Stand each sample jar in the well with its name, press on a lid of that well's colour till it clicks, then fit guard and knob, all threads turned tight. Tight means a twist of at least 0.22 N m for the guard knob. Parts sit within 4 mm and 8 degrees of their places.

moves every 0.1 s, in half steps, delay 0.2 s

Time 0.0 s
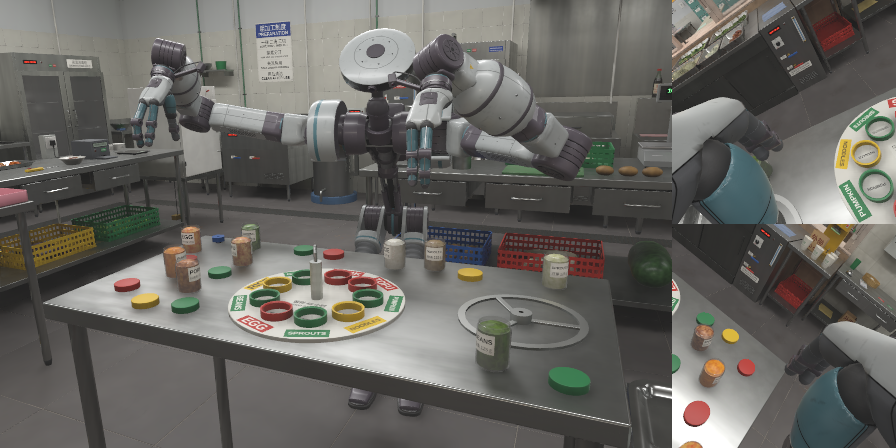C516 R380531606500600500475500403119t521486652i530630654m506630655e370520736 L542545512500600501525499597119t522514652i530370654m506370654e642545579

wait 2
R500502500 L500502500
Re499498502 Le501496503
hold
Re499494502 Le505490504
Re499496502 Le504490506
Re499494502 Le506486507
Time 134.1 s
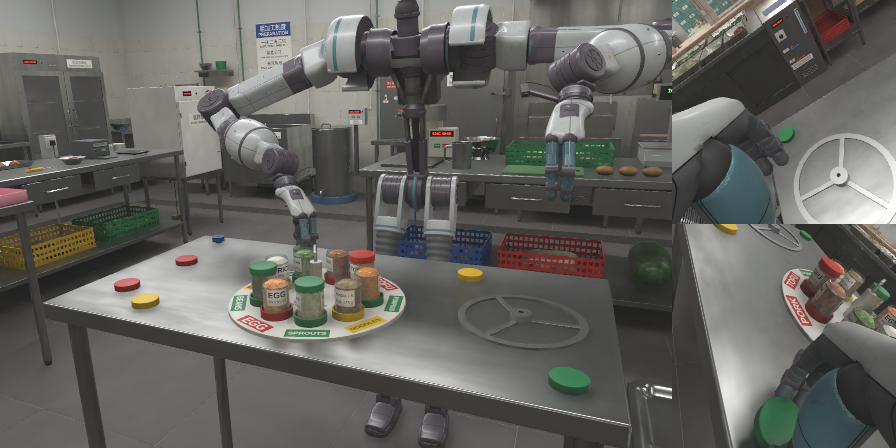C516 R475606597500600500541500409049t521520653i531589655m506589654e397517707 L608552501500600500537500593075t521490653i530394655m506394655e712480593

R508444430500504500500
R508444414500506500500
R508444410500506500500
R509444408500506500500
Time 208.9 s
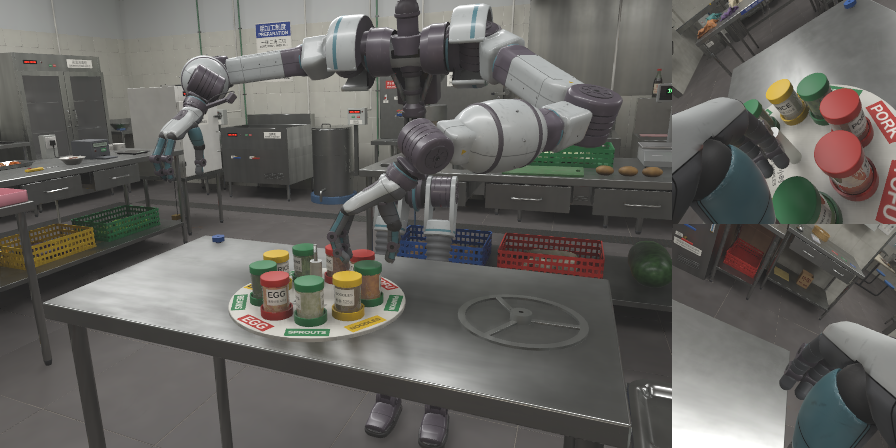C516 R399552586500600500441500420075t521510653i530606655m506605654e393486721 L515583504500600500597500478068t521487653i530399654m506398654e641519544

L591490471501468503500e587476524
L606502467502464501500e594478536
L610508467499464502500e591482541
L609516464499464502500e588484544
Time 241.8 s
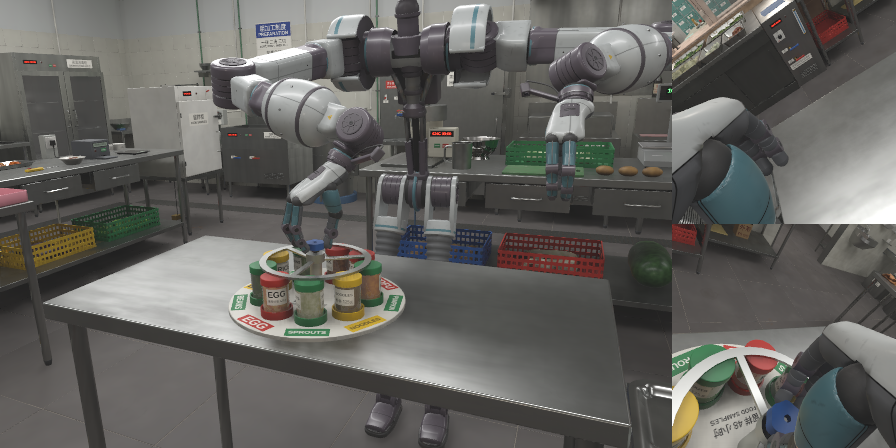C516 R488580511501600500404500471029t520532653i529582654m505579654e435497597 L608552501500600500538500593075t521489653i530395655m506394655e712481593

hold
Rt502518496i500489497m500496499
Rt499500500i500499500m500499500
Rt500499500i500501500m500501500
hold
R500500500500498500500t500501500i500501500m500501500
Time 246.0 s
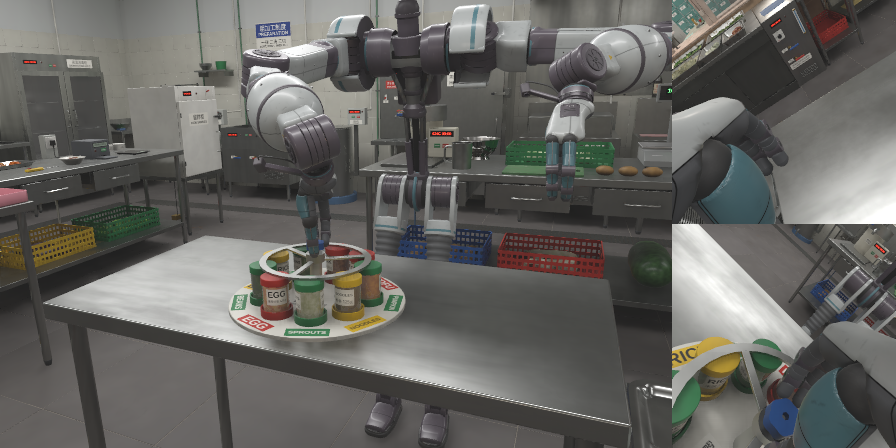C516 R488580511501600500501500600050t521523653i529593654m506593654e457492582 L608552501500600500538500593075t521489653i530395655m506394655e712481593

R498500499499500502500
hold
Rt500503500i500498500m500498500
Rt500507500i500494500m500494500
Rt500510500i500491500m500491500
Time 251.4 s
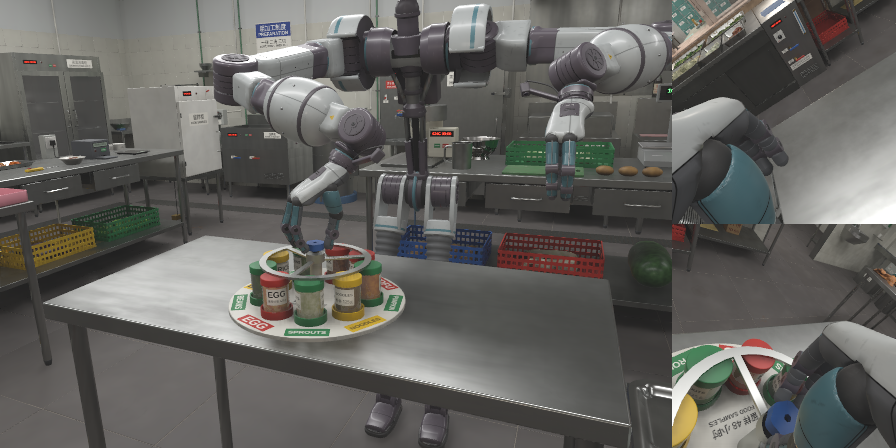C516 R488580511500600500404500472034t520529653i530583654m506583654e435493596 L608552501500600500538500593075t521489653i530395655m506394655e712481593

R499502502502490501500t500498499i500505500m500505500
R500500500501474503500t500493499i500509500m500509500
R498500499500450500500t501492499i500508500
R498500499500424500500e443468543
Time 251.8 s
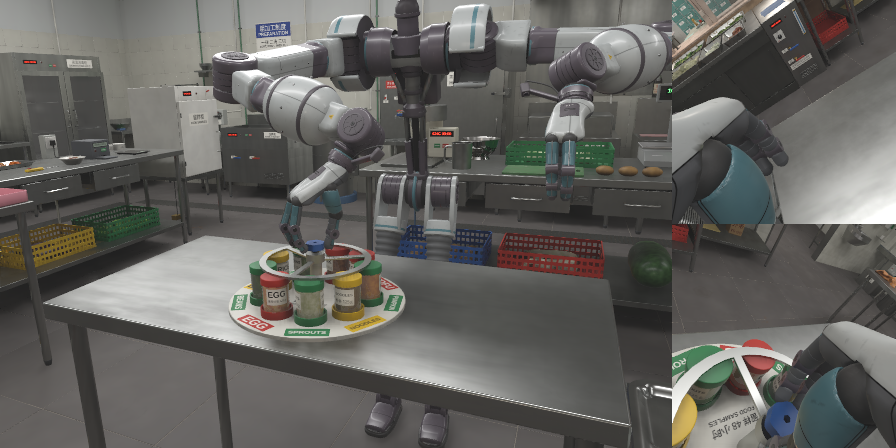C516 R488580511500600500406500467039t521528653i530587654m506587654e434492597 L608552501500600500538500593075t521489653i530395655m506394655e712481593

R497500501498404499500t501499501m500501501
R499498502498396499500m500500501e429462563
R499496502499396497500
R500496500501396498500t500501500e447462558
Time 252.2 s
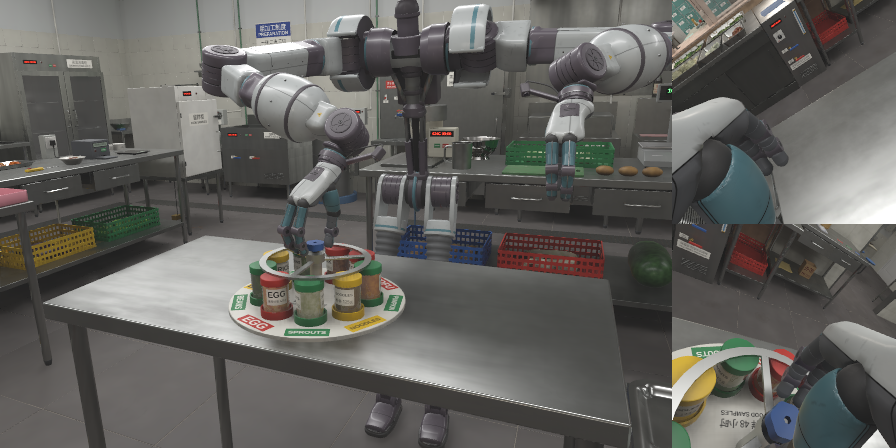C516 R488581511499600500439500421052t521521653i530593654m506593654e422486607 L608552501500600500538500593075t521489653i530395655m506394655e712481593

R500500500499404497500e462460543
R500498500499418497500
R499500502501428498500
R500498500499438497500e508438491
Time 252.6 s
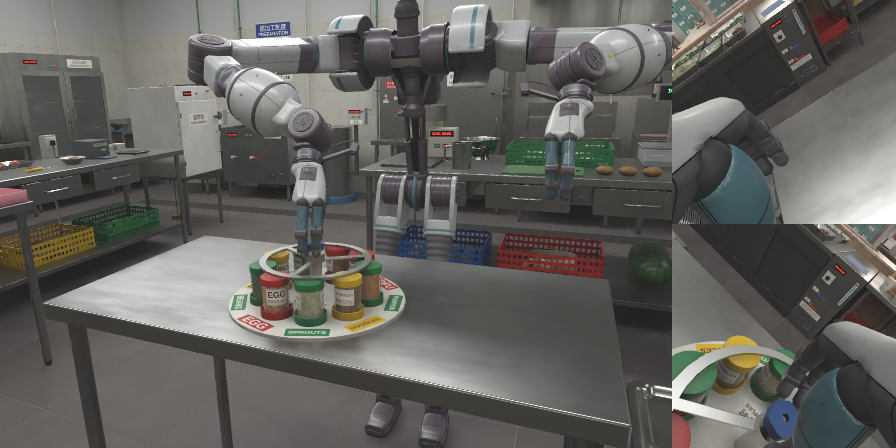C516 R488580511499600500505500400051t522522653i530593654m506593655e414478615 L608551501500600500538500593075t521489653i530395655m506394655e712481593

R499496497499450497500
R499496497501462498500e523444477
R499498497501466498500
R499498497501466498500e493524506
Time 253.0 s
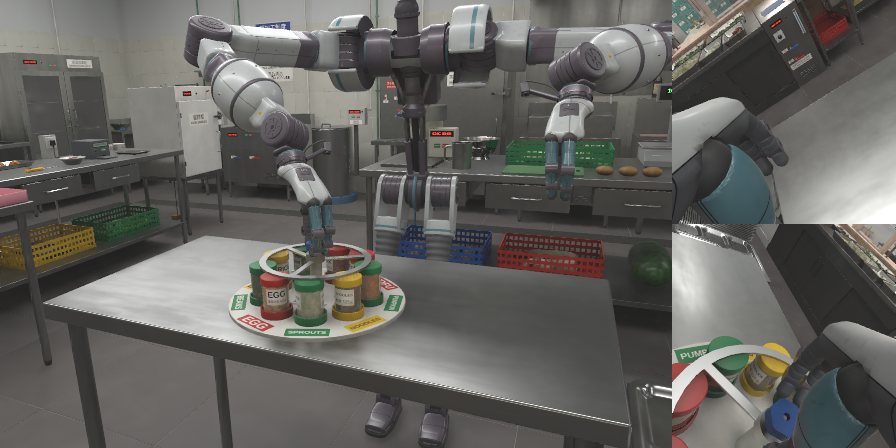C516 R488580511499600500545500411051t521522653i530593654m506593655e417466612 L608551501500600500538500593075t521489653i530395655m506394655e712481593

R499500497500466500500e478568521
R497502501500460500500e476596527
R497500501500452500500
R499500502501446498500
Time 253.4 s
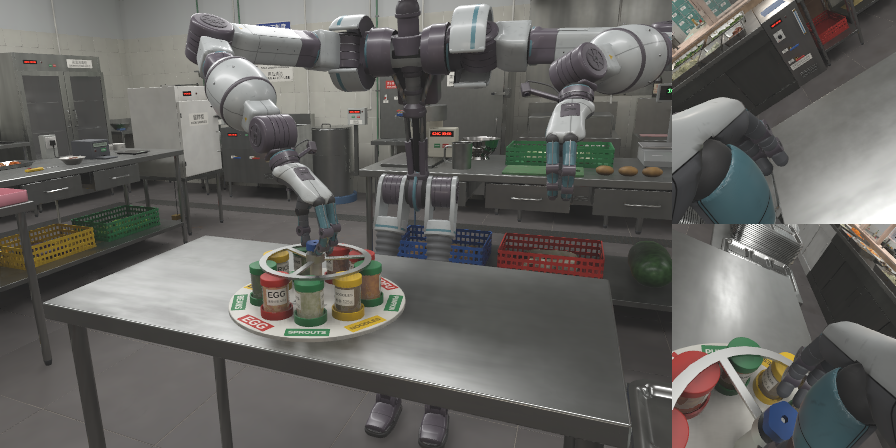C516 R488580511499600500566500425051t521522653i530593654m506593655e415476615 L608552501500600500538500593075t521489653i530395655m506394655e712481593

R503500499500444500500
R501502498500434500500
R501500498500422500500e544544458
R500502500502412501500
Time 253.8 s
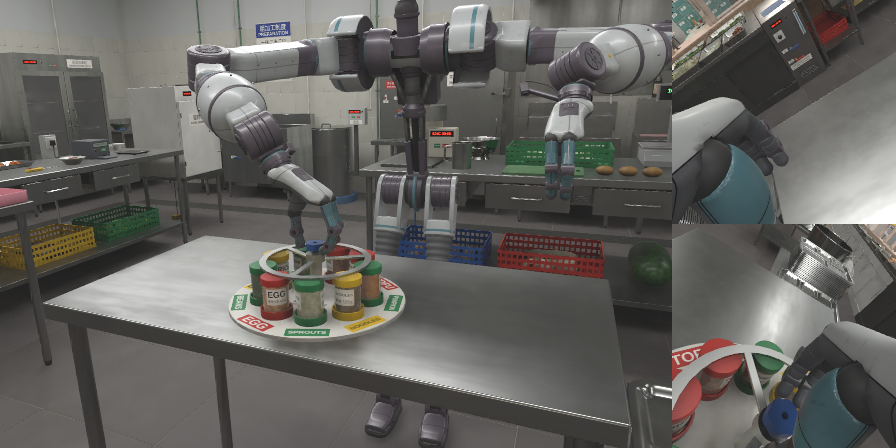C516 R488580511500600499590500456051t521522653i530593654m506593655e416491614 L608551501500600500538500593075t521489653i530395655m506394655e712481593

R501500498501404503500e575518426
R503504499501400503500
R501502498500396504500e597500415
R501498498500396504500
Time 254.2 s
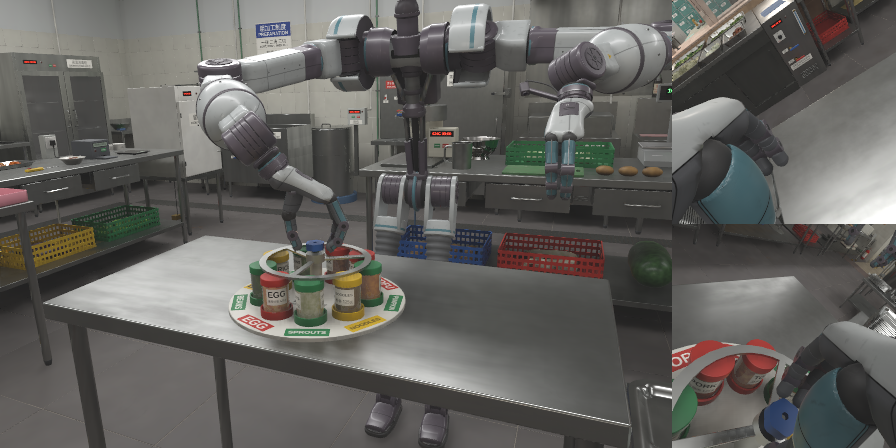C516 R488580511501600499598499520051t521522653i530593654m506593655e430497601 L608552501500600500538500593075t521489653i530395655m506394655e712481593

R501498498502396505500e601484426
R500502500501396507500
R501500498499396506500e580478450
R499496497499408506500
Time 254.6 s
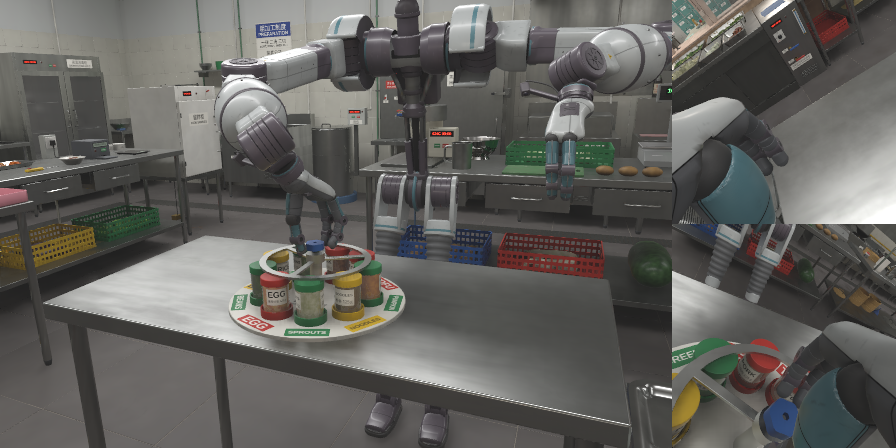C516 R488581511503600499558499581051t521522653i530593654m506593655e449496587 L608552501500600500538500593075t521489653i530395655m506394655e712481593

R499496497499432506500
R497502501501458507500
R496500498500480504500
hold
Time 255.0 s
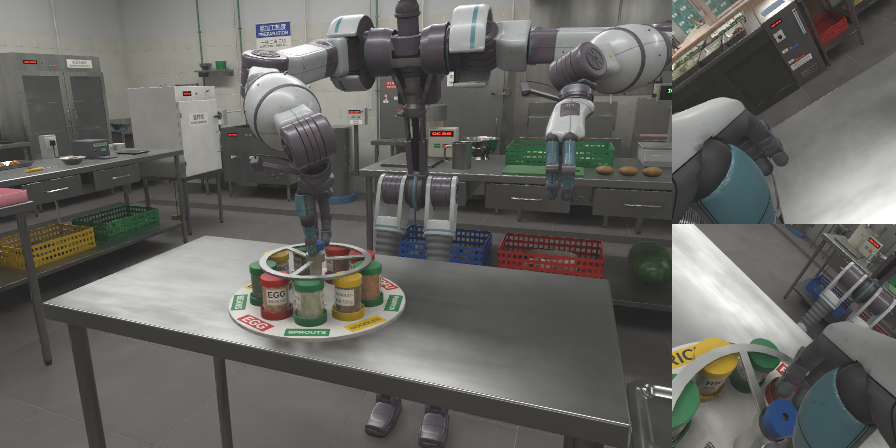C516 R488580511502600500504500600051t521522653i530593654m506593655e457493583 L608552501500600500538500593075t521489653i530395655m506394655e712481593

hold
hold
Rt500503500i500498501m500496500
Rt500507500i500494501m500493500
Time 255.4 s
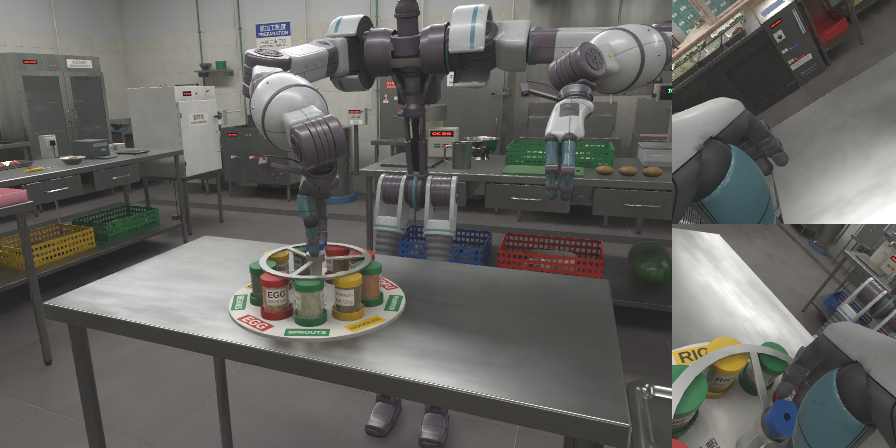C516 R488580511501600500499500600051t521522653i530593654m506593655e458492582 L608552501500600500538500593075t521489653i530395655m506394655e712481593

R500500500499502502500t500510500i500491500m500490500
Rt500511500i500489500m500489500
Rt500510500i500493500m500494500
Rt500499500i500498500m500499500
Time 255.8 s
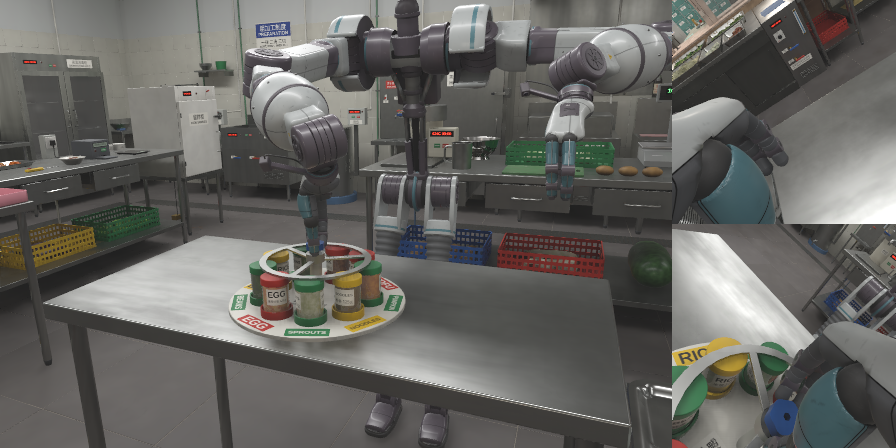C516 R488580511500600500499500600033t522531653i530586655m506583655e458492582 L608552501500600500538500593075t521489653i530395655m506394655e712481593

R500502500500502500500t501511497i499491497m500496498
R500502500500504500500t502524492i499483494m501491496
R499500497500516500500t504535488i499477492m501488495
R500500500500532500500e491502505
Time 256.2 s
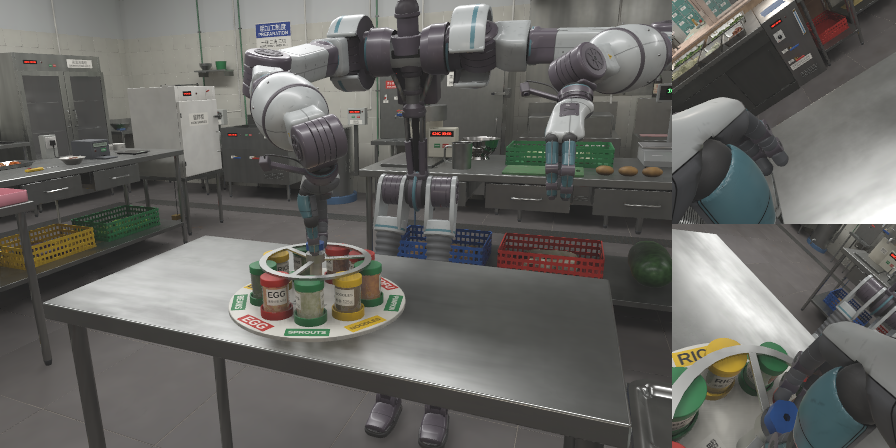C516 R488580511500600500501500600030t521533653i530584655m506581654e458493582 L608552501500600500538500593075t521489653i530395655m506394655e712481593

R500498500500562500500i499476492m500488495
R500498500499588497500m500488496e451514529
R500500500499602497500
R498498499499604497500e414512554
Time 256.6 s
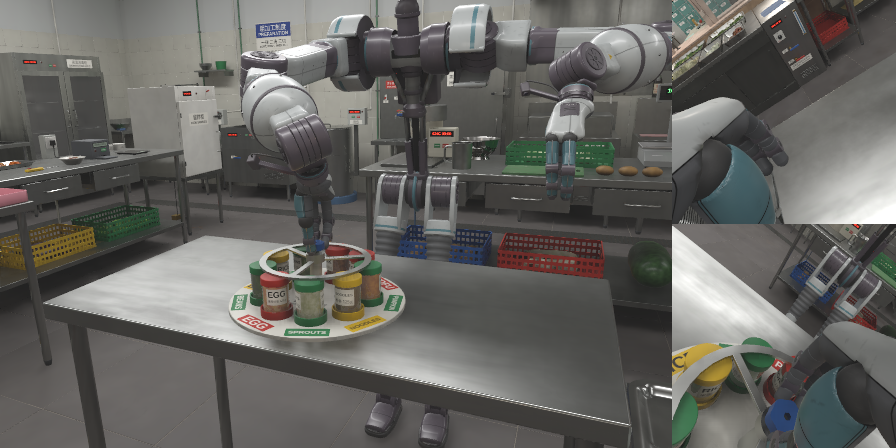C516 R488580511499600500541501591029t521534653i530584654m505580654e452495585 L608552501500600500538500593075t521489653i530395655m506394655e712481593

R498498499499604497500
R499498497499604497500e401504575
R499498497497604497500
R499498497497602497500e409488581
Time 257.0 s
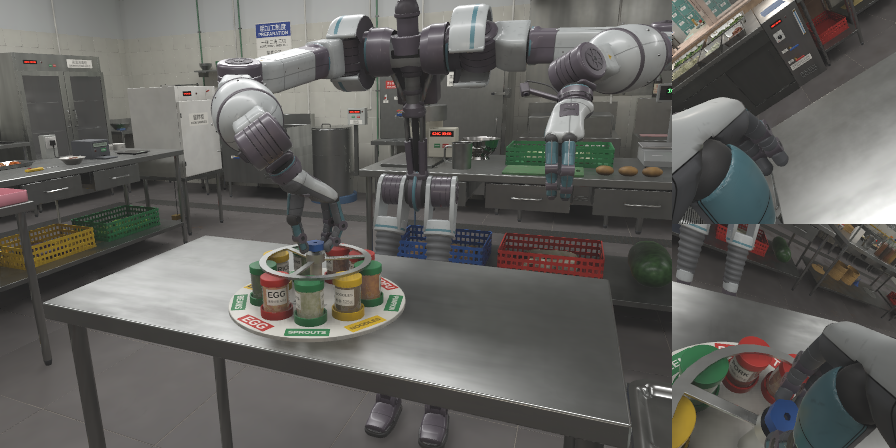C516 R488580511498600501592501538028t522534653i530584654m505580654e434497598 L608551501500600500538500593075t521489653i530395655m506394655e712481593

R499498497497596497500
R499498497496590498500e436464562
R499498497496578498500t502534488m501490496
R499498497496566498500e467450532
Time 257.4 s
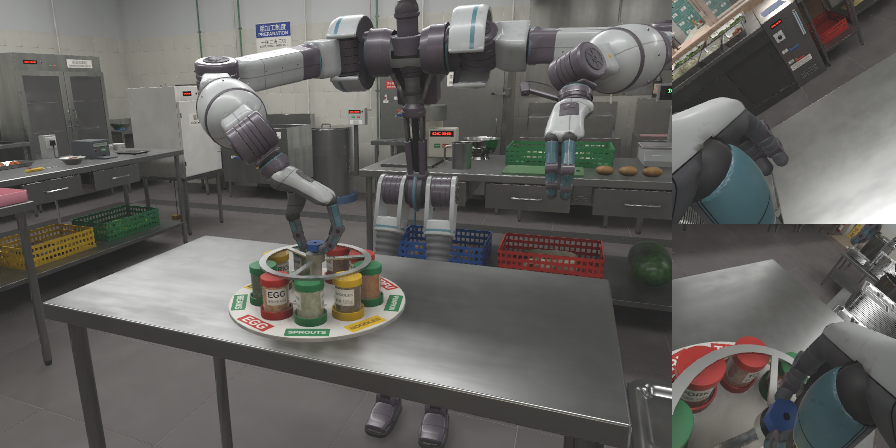C516 R488580511499600501595502469028t522533653i530584654m505579654e418492612 L608551501500600500538500593075t521489653i530395655m506394655e712481593

R499498497496558498500
R500498496496556498500e496416498
R500498496498548499500
R500498496497540501500
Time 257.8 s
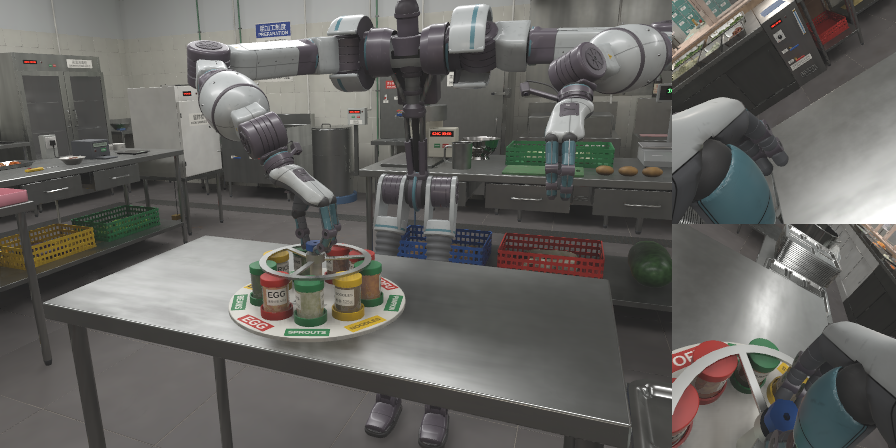C516 R488581512500600501572500430028t522533653i530584654m505579654e414479615 L608551501500600500538500593075t521489653i530395655m506394655e712481593

R499498497497538501500e509448489
R499498497498538499500e500482500
R499498497500536500500
R497498497499542502500
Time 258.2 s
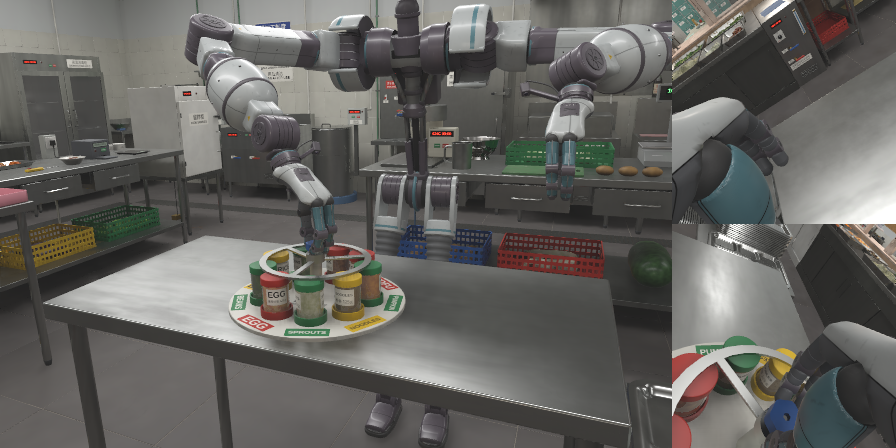C516 R488581512500600501548500413028t521533653i530584654m505579654e416469614 L608552501500600500538500593075t521489653i530395655m506394655e712481593

R499498497499552502500
R499498497497560501500
R497498497497568501500e503548497
R497498497497584501500
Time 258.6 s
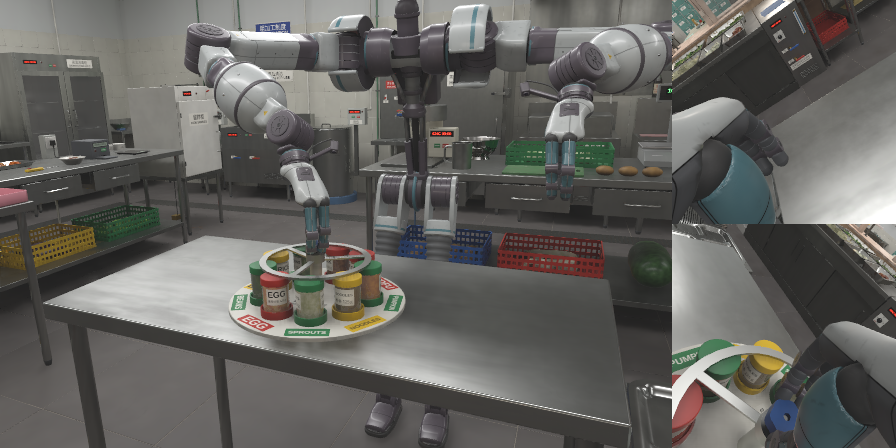C516 R488581512501600501514501401028t521533653i530584654m505580654e414477616 L608552501500600500538500593075t521489653i530395655m506394655e712481593

R497498497499598502500e537538459
R497498497499602502500
R498498495498604504500e564528436
R497498497501604503500
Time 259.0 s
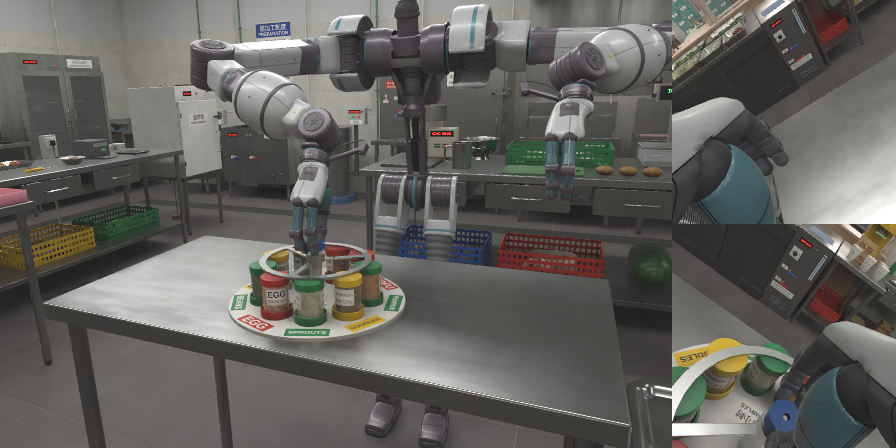C516 R488581511502600500450501413028t521533653i530583654m505579654e420486609 L608551501500600500538500593075t521489653i530395655m506394655e712481593

R499498497501596503500e572530439
R498498499501574503500
R498498499500548504500
R498498499503522503500
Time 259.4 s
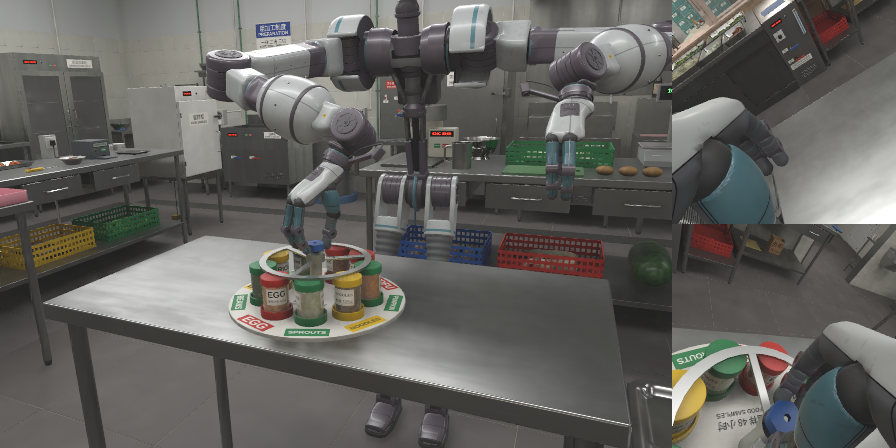C516 R488581511501600499407501462028t519533653i530583654m505580654e433493598 L608552501500600500538500593075t521489653i530395655m506394655e712481593

hold
hold
Rt506531490i500480494m501491497
Rt502515497i500491498m500496499
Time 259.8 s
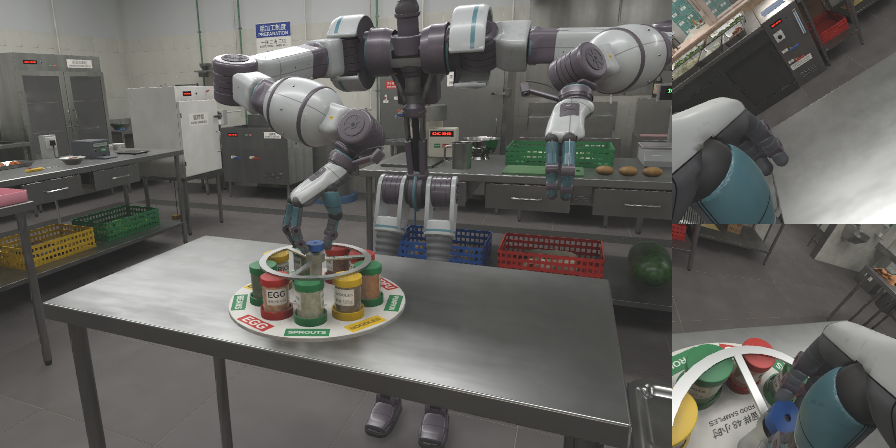C516 R488580511500600500404500472029t519533653i530583655m505580654e435494596 L608552501500600500538500593075t521489653i530395655m506394655e712481593

Rt499500500i499500500m500500499
R498498499500498500500t500499500i499500500m500501500
Ri500501500
R499500502500494500500t500501500i500501500m500501500
R499502502499482502500t500500499i500502500m500502500
R500500500499466502500t500496500i500506500m500508500e477480514
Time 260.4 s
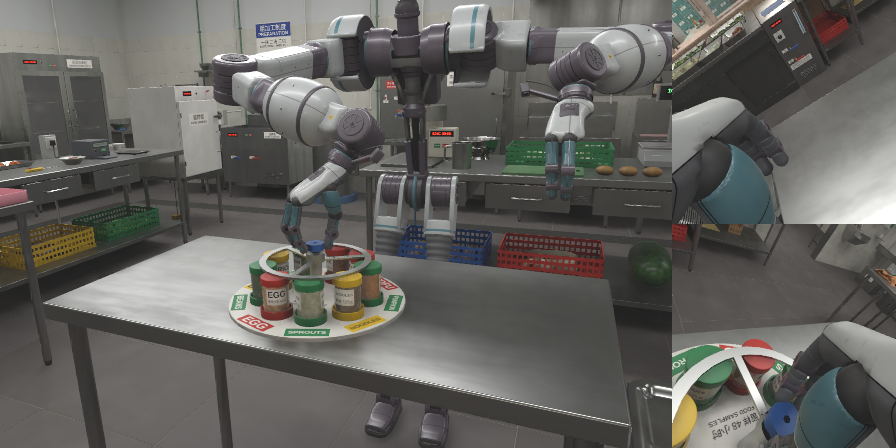C516 R488580511500600500405500470033t519529654i530584655m505581654e435494597 L608552501500600500538500593075t521489653i530395655m506394655e712481593

R498500499500438500500t501492499i500509500m500510500
R498500499500412500500t502491500i500509500m500510500e438464549
R497500503500398500500t502495500i500504500
R498498504501396498500t501500500m501502500e433464565
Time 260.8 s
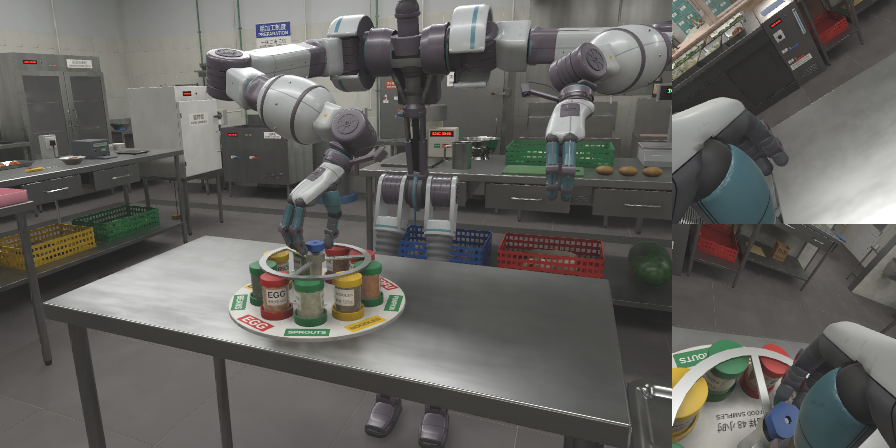C516 R488581511499600500425499434049t520523653i530593655m505591654e427489602 L608552501500600500538500593075t521489653i530395655m506394655e712481593

R501500503501396498500i500499500e441462562
R502498501499398497500
R500498500499410497500e470462535
R498500499499424497500
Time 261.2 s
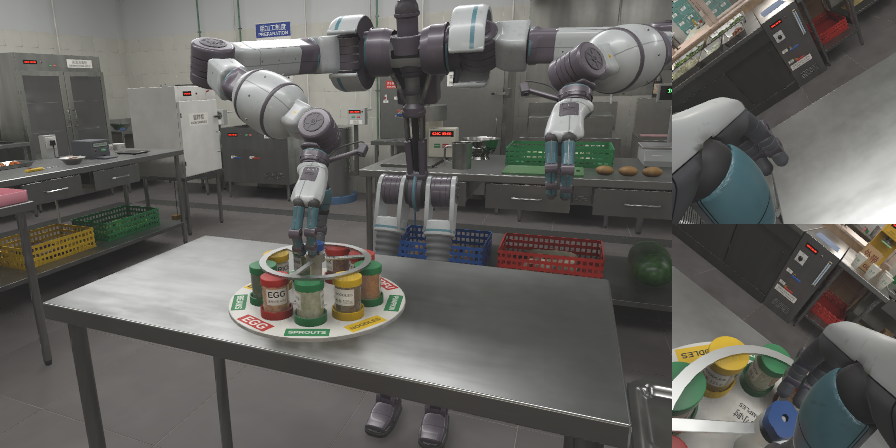C516 R488581511498600500490500401051t521522653i530594655m506593654e416481614 L608551501500600500538500593075t521489653i530395655m506394655e712481593

R501498498502432496500e502442496
R500500500502444496500e517432481
R501496498499456497500
R499496497499464497500
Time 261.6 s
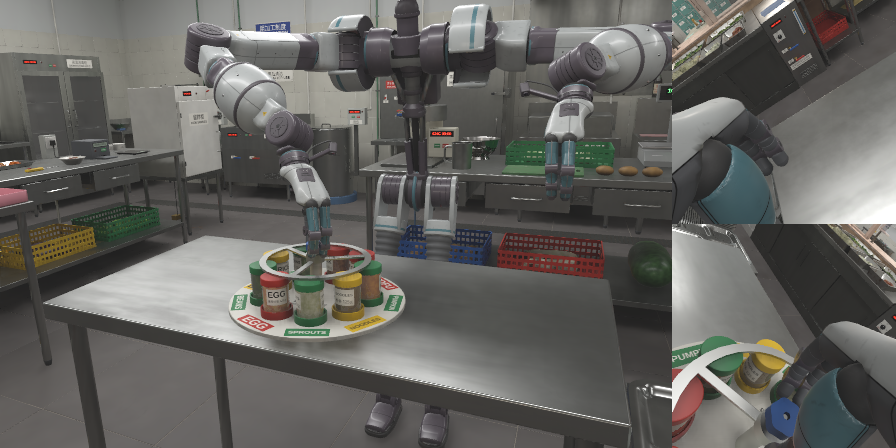C516 R488581512499600500538501408051t521523653i530593655m506593654e416470614 L608552501500600500538500593075t521489653i530395655m506394655e712481593

R498502499501466498500
R499498497500466500500e487542510
R500498500500464500500e477580523
R497502501502458501500e481598524
